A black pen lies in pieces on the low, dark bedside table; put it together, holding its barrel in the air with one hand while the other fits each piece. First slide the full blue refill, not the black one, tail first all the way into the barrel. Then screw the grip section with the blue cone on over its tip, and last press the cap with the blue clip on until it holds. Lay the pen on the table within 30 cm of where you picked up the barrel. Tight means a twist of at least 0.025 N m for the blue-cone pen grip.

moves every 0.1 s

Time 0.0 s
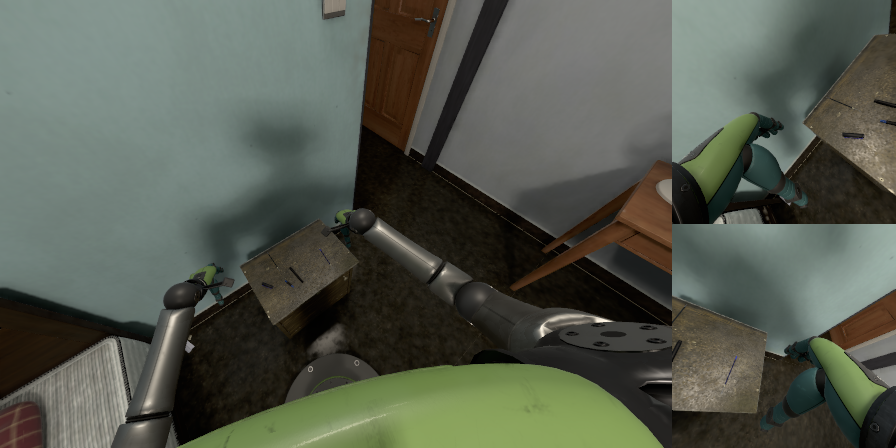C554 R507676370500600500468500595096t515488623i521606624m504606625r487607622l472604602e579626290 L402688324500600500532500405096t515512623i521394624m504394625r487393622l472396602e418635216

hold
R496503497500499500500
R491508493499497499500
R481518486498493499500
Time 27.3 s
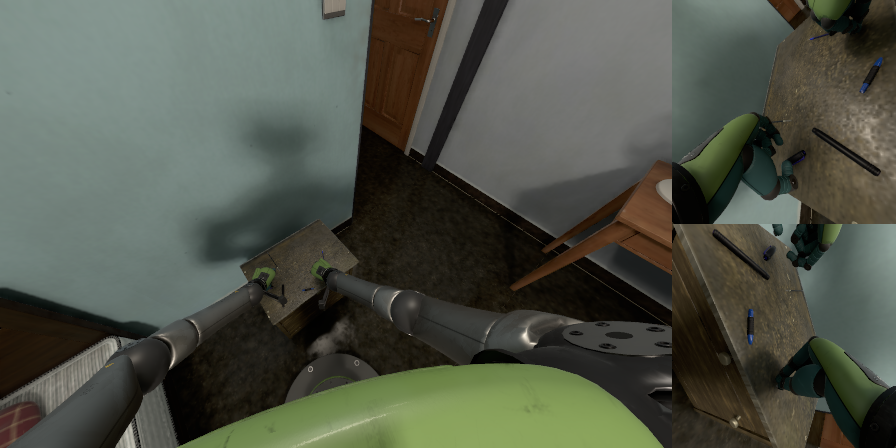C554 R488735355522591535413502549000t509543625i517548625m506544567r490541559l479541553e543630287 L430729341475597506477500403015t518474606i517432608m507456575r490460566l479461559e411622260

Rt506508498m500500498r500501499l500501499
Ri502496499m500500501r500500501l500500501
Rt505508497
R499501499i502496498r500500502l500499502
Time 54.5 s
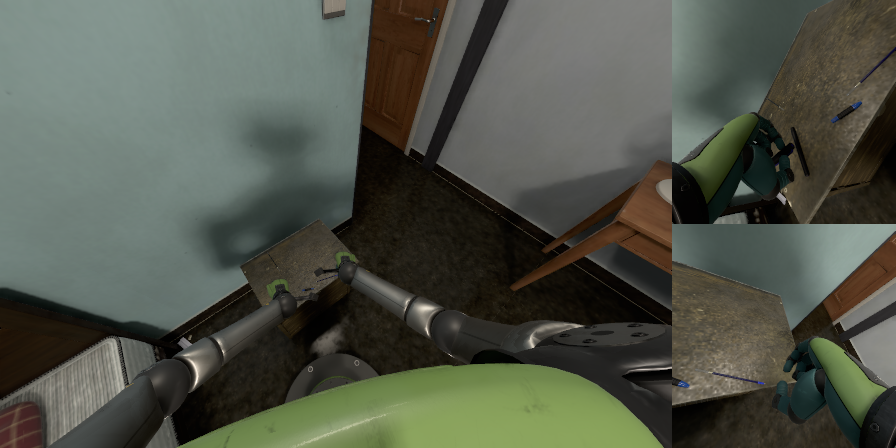C554 R505720354495600500496500600006t518532606i518562608m507543574r490540566l478539560e565634277 L449727327477597493530500405002t517465606i518441607m507455563r490457556l478458551e423630253

L541511503500494500500t500496499i501506496m500500499
R500500500 L523511502500497500500
L510510501500498500500
L502506500
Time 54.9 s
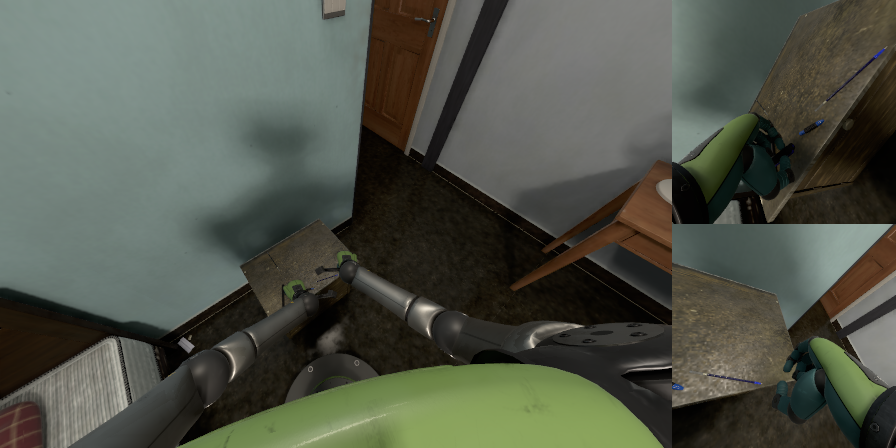C554 R506720354495600500498500600006t518532606i518562608m507543574r490540566l478539560e565634277 L461731328477597491536500407003t517466607i518441607m507455562r490457556l478458551e438631257

hold
hold
L500507500500499499500
L500513500501498498500t500496498i501505497m500500501
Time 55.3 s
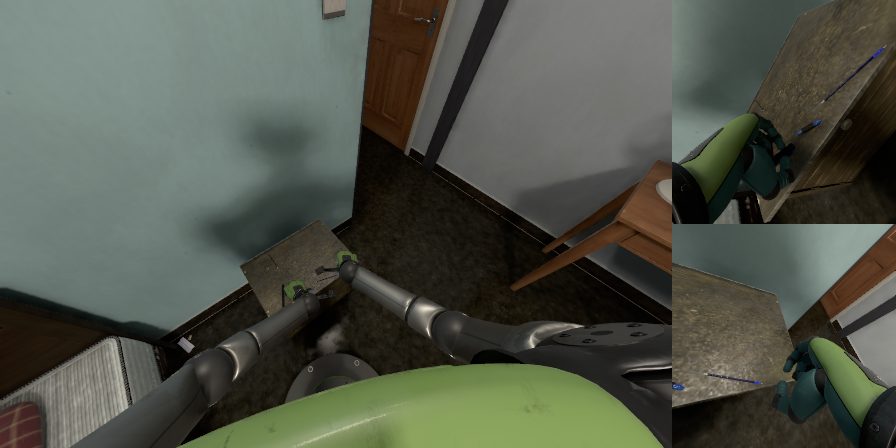C554 R506720354495600500498500600006t518532606i518562608m507543574r490540566l478539560e565634277 L461732328478597491537500407003t517466607i518441607m507455562r490457556l478458551e440631257

L500514500
L499511500501499499500i501504498e511497507
L500508500t500496498e508497507
L500505500e506497505
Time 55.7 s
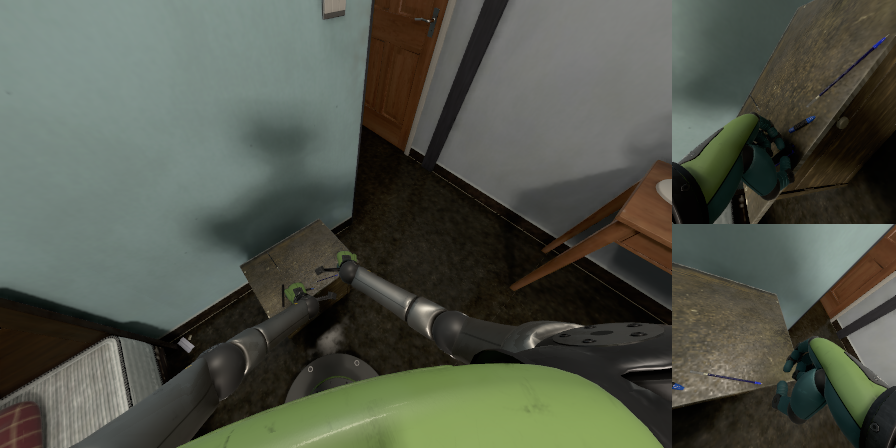C554 R506720354495600500498500600006t518532606i518562608m507543574r490540566l478539560e565634277 L461738328480598492539501408003t517467607i519441607m507455563r490457556l478458551e445630260

L500503500
Lt500497499
hold
hold
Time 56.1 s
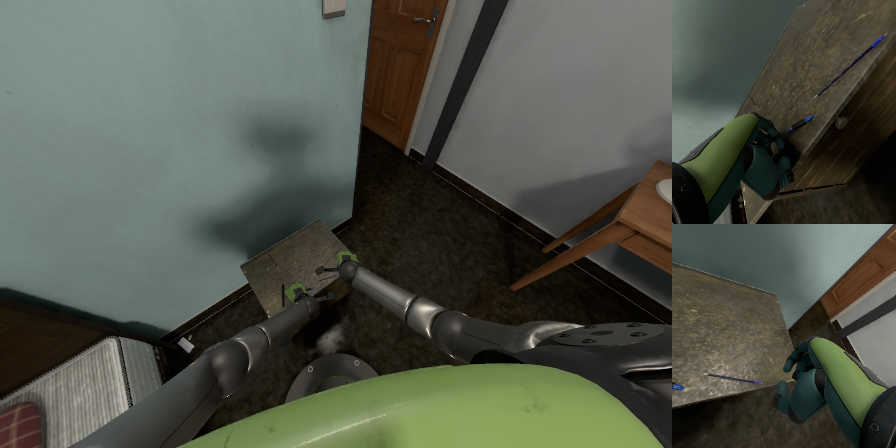C554 R506720354495600500498500600006t518532606i518562608m507543574r490540566l478539560e565634277 L461739328480598492539501408003t517467606i519441607m507455563r490457556l478458551e446630261

L500502500r500500501
L500504499
L500504499t500496498
Lt501495498
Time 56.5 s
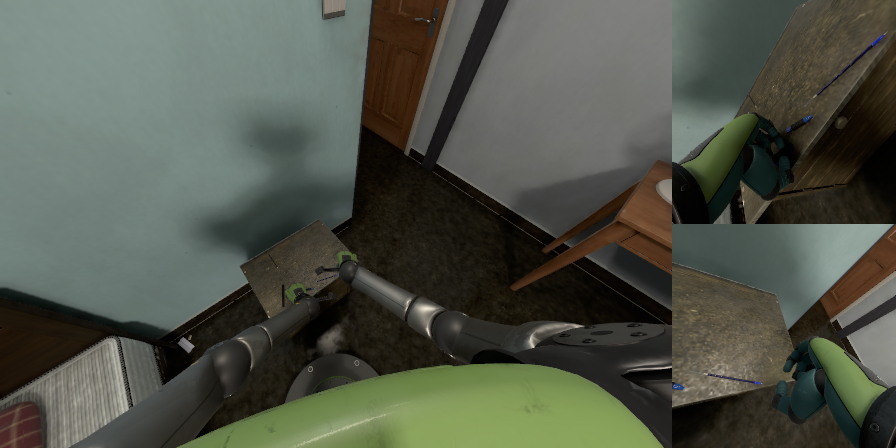C554 R506720354495600500498500600006t518532606i518562608m507543574r490540566l478539560e565634277 L461739328480598493539501408003t516466606i519441606m507455563r490457557l478458551e447630261

Li501506497r500500499
Lt501494498
Lt501495498i501505498
L499502499t500498499i500502499r500500501
L499501499t500501500i500499500
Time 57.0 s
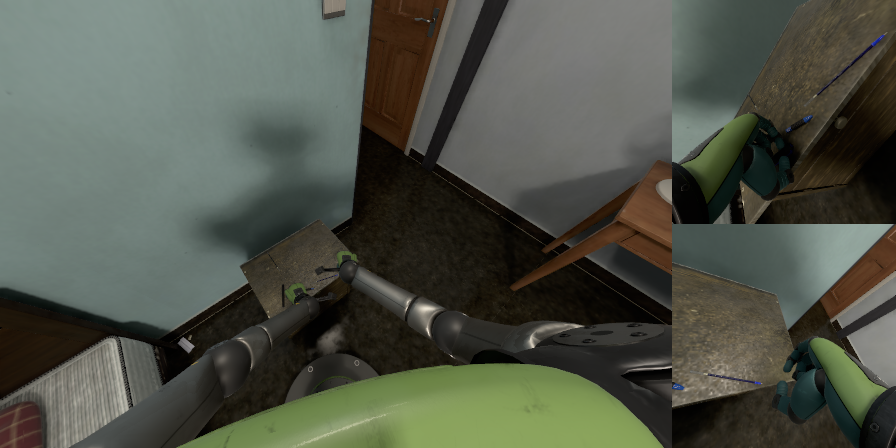C554 R506720354495600500498500600006t518532606i518562608m507543574r490540566l478539560e565634277 L461739328480598493539501408003t516466606i519441606m507455563r490457556l478458551e447630261

Lt500502500
Lt500503501i500498500
L500501500t500503501i500497500
Lt500506502i499493501m500501502r500501501l500501501
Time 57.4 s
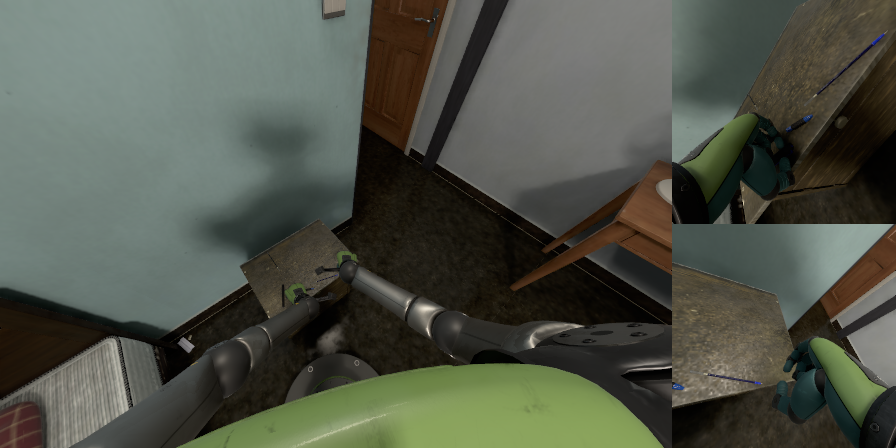C554 R506720354495600500498500600006t518532606i518562608m507543574r490540566l478539560e565634277 L461739328480598492539501408006t516469606i519439606m507455563r490457557l478458551e447630261

Lt500509501i498490501m500501505r500502503l500500503
Lt500510501i498490501m500502507r500501503l500501504
Lt501509501i498492501m500501507r500503504l501503504
Li499494501m499500506r500503504l501502505
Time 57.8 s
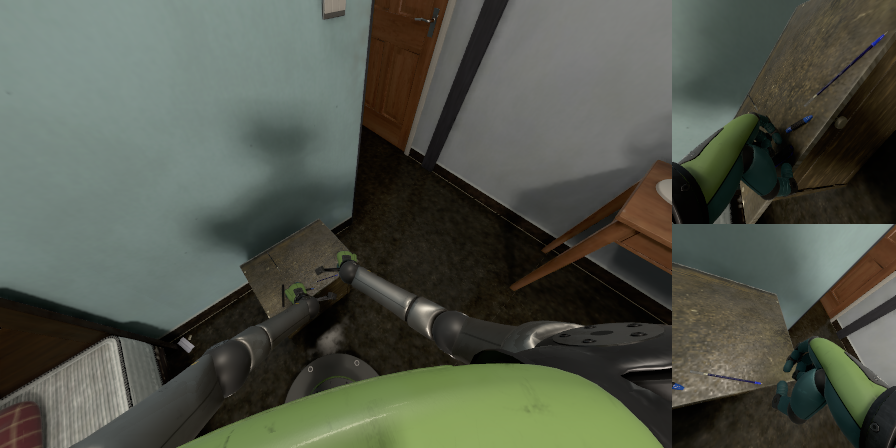C554 R506720354495600500498500600006t518532606i518562608m507543574r490540566l478539560e565634277 L461739328480598492539501408020t516478606i517429607m507457570r490459560l478460555e447630261

Lt501499500i500500501r500501505l501501504
Lt501493499i501506499m500499500r500499502l500500501
L500500499t501489498i502510498m500500497r500499498l500499498
L500496499t501490497i502510497l501500497
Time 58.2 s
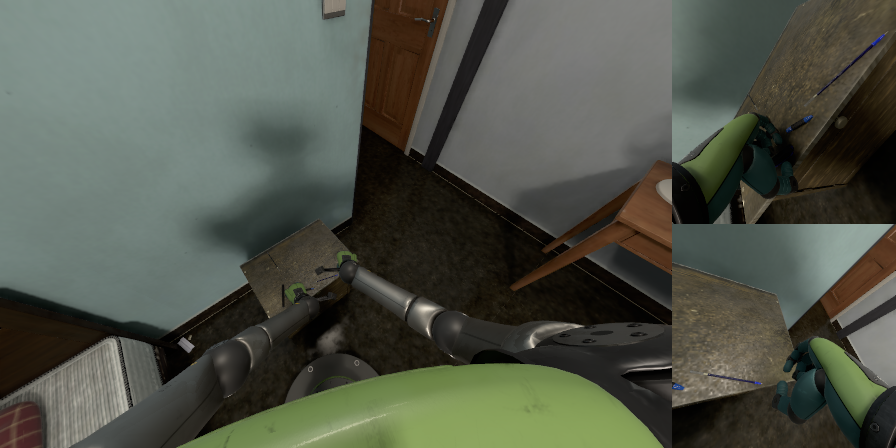C554 R506720354495600500498500600006t518532606i518562608m507543574r490540566l478539560e565634277 L461739328480598492539501408014t517473606i518433606m506456572r490460564l479461557e447630261

L497490499500499500500i501506498m500500497r500500497l501499498
L492483498500497499500t500496499i500504499m500500497r500500497l501499498
L481480495501494498500t499506503i498494504m500500505r500500505l500501504
L465482490503488495500m500500502r500501503l500500502
